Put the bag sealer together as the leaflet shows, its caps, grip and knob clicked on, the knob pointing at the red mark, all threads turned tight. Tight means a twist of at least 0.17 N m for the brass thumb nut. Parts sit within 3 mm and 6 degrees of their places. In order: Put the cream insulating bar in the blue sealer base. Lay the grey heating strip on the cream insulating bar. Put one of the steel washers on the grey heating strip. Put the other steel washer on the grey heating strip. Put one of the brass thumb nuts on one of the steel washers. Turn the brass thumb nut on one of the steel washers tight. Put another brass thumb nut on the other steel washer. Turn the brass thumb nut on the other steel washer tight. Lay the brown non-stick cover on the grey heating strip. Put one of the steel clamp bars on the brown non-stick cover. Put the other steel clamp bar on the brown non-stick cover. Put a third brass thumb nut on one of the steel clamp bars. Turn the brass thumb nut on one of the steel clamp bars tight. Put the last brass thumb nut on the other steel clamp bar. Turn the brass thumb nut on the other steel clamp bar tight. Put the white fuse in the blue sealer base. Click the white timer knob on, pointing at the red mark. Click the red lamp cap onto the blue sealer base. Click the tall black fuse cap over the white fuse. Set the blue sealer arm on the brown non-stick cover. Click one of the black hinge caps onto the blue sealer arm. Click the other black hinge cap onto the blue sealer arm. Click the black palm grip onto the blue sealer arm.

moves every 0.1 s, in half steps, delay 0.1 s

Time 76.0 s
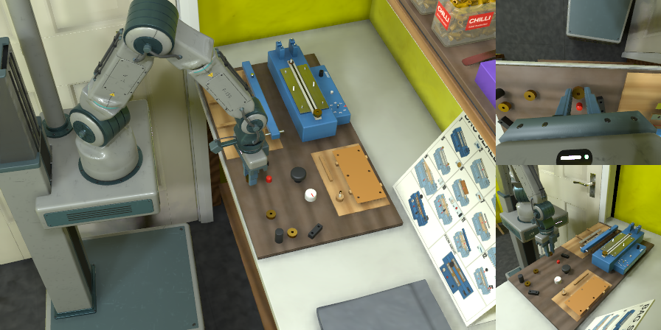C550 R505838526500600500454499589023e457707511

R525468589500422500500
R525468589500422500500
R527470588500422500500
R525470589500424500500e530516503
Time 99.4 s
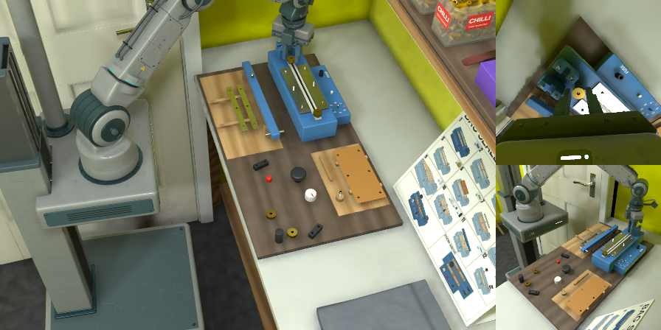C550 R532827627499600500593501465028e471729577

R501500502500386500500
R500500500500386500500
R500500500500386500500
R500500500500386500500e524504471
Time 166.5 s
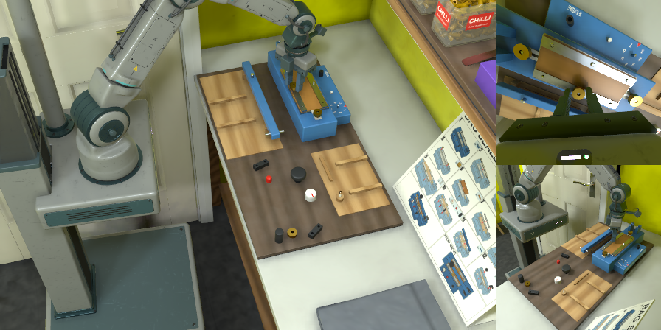C550 R533826598499600500576501436028e467719566

R500500500500390500500
R500500500502386499500
R499500498502386499500e519500462
R499498498500386500500
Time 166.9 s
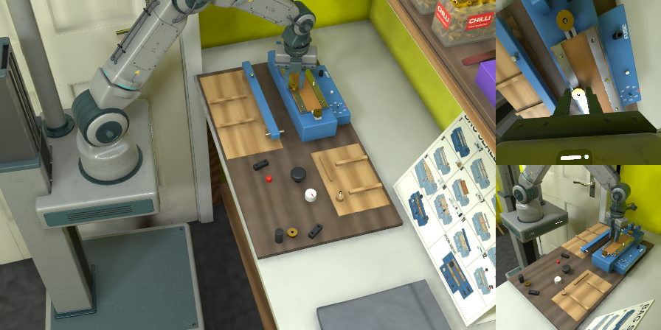C550 R533826598499600500600501507028e470719561

R500500500500386500500
R501500502501386502500
R500500500501386502500
R499500498500386500500
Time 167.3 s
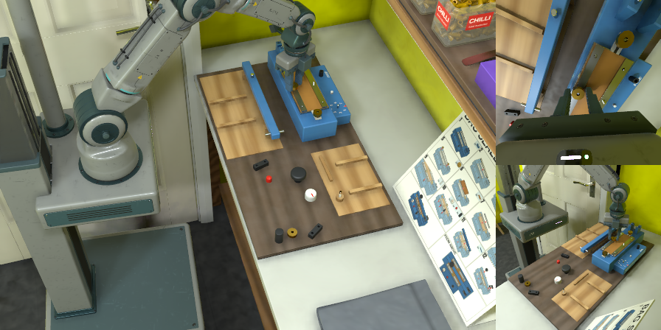C550 R533826598499600500570500571028e474719554

R497500499500386500500
R499500498500386500500e522510465
R502500499500386500500
R502500499500386500500
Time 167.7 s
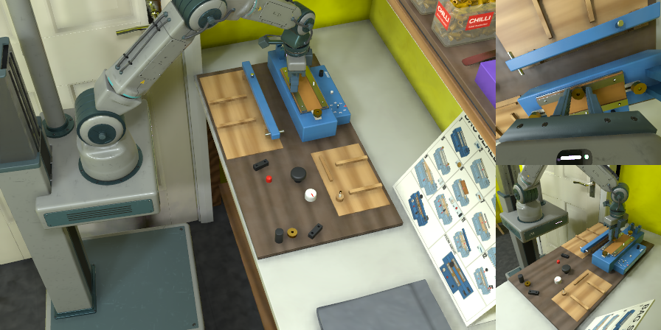C550 R533826598499600500485500599028e477721548

R500500500501386502500
R500500500501386502500
R500500500500386500500
R498500501500386500500e522518465
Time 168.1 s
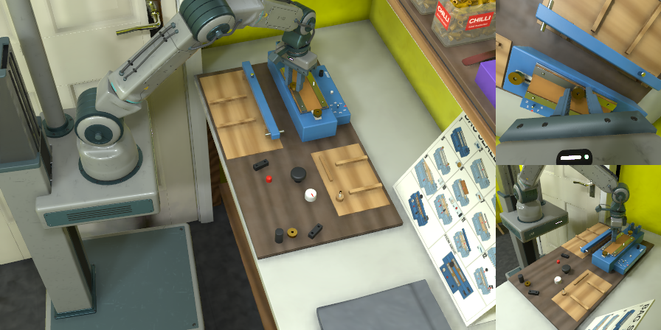C550 R533826598499600500417499556028e482724541

R500500500500386500500
R501502497500386500500
R500500500500386500500
R500500500500386500500
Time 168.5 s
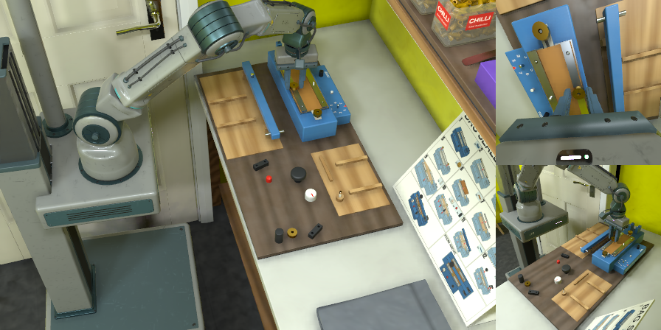C550 R534826598499600500403499477028e486727535

R502500499501386502500
R500500500501386502500e523530467
R500500500502396499500
R499500498502416499500
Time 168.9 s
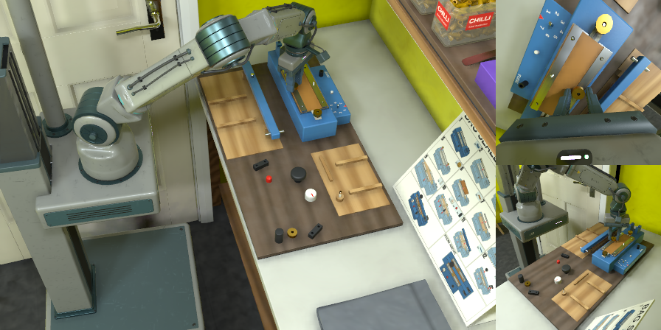C550 R534826598499600500451499413028e490733529

R498500501500444500500
hold
R500500500500494500500
hold
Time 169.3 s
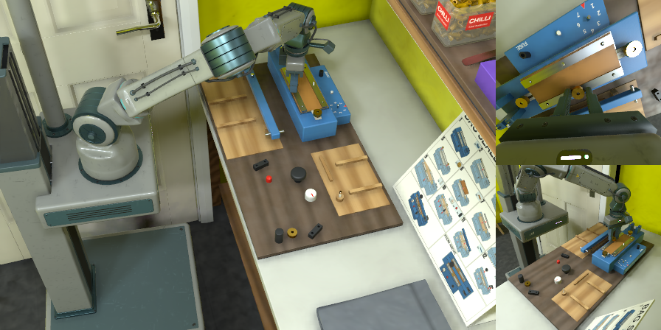C550 R533826598499600500492500400028e492736526

hold
R501500502500500500472
hold
R500500500
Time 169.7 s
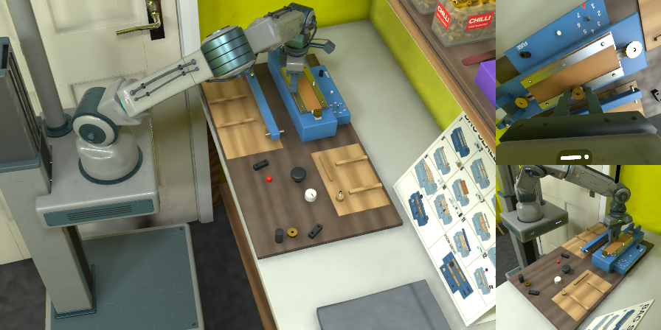C550 R534826598499600500492500400026e492736526

hold
R500500500500520500500
R500500500500552500500
R500500500500582500500
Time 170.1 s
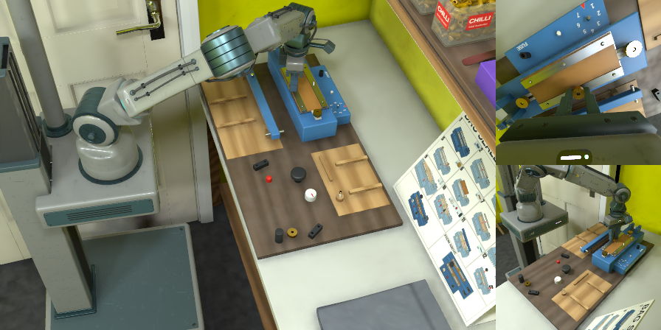C550 R534826598499600500487500401022e492735526

R500500500500602500500e483478520
R500500500500612500500
R500500500498614501500
R500500500498614501500
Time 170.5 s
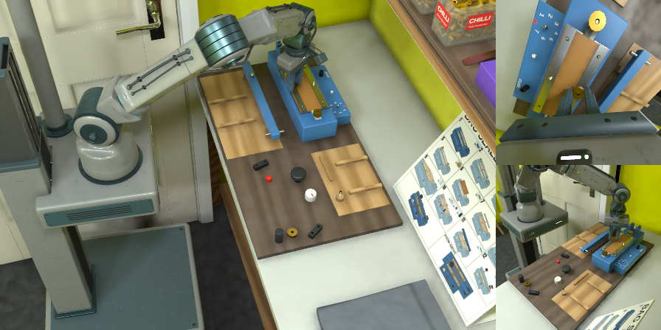C550 R533826598499600500428500431022e489731530

R500500500498614501500
R500500500497614499500e482482527
R500500500497614499500
R500500500500614500500
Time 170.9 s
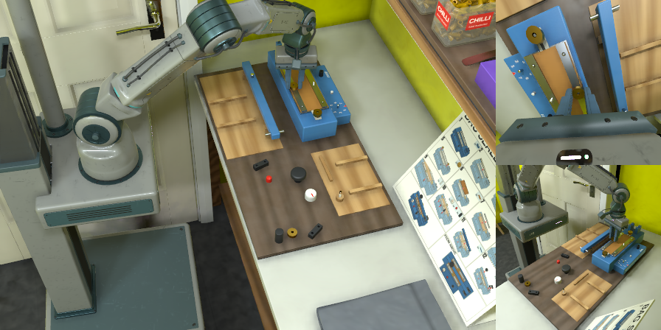C550 R533826598499600500400499506022e485726537

R500500500500614500500
R500500500500614500500
R500500500500616500500
R498500501500616500500
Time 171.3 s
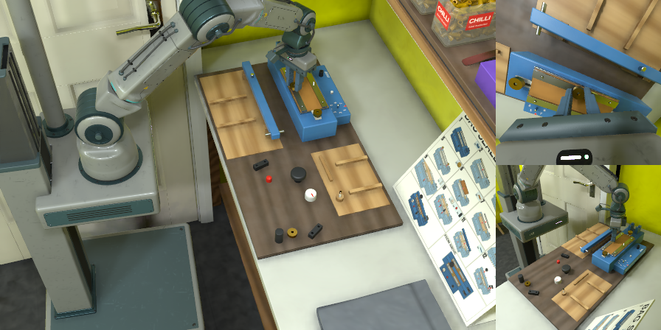C550 R533826598499600500437499578022e480723543

R498500501498614501500
R498500501498614501500
R500500500498614501500e484494528
R500500500497614499500
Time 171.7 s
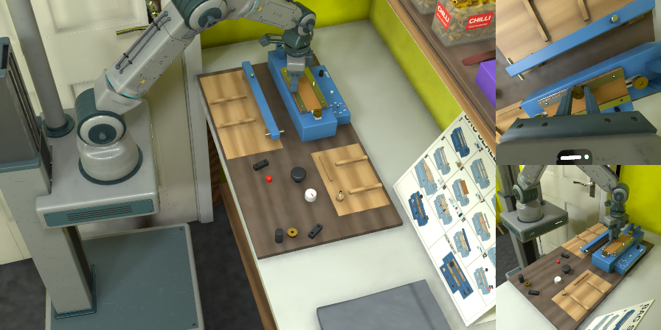C550 R533826598499600500515500599022e476720550

R500500500497614499500
R500500500500614500500
R500500500500614500500
R500500500500614500500
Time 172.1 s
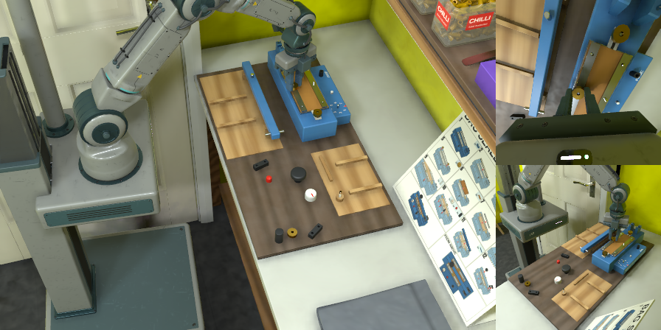C550 R533826598499600500583501556022e472719556

R500500500498614501500e487500525
R500500500498614501500
R500500500500614500500
R500500500499604498500
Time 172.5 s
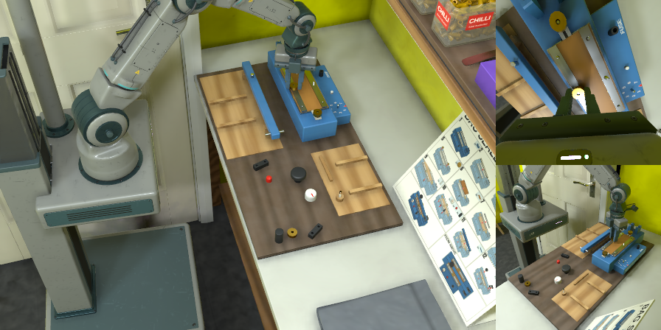C550 R533826598499600500597501477022e469719562

R500500500499584498500
R500500500500554500500
R500500500500524500500
hold
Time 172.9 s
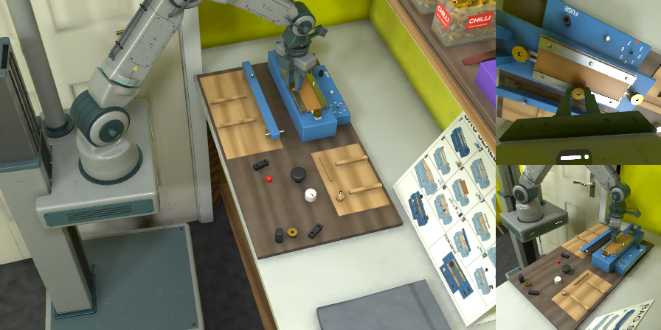C550 R533826598499600500567501426022e467719567

hold
R500500500500500500510
R500500500500500500506
hold
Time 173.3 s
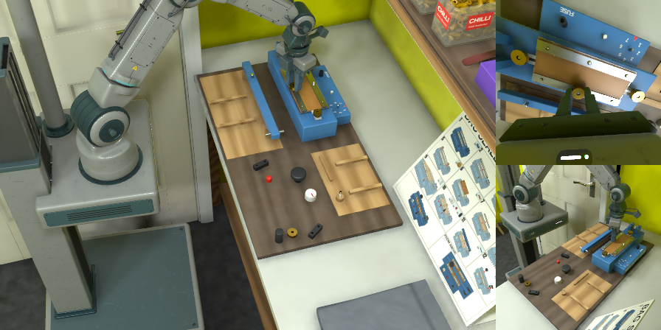C550 R533826598499600500565501424024e467719567

hold
R500500500500494500500
R500500500500466500500
R500500500500432500500
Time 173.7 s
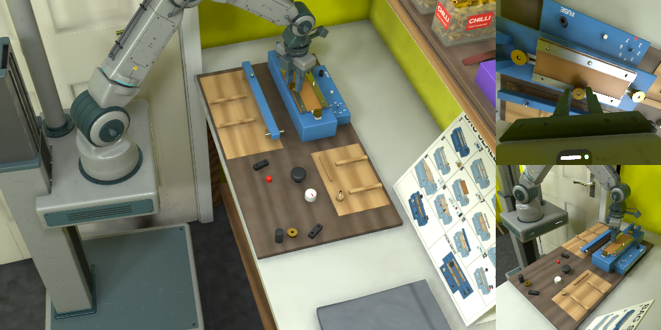C550 R533826598499600500566501425028e467719567

R500500500500404500500
R500500500500390500500
R500498500500384500500e520500464
R499498498500382500500
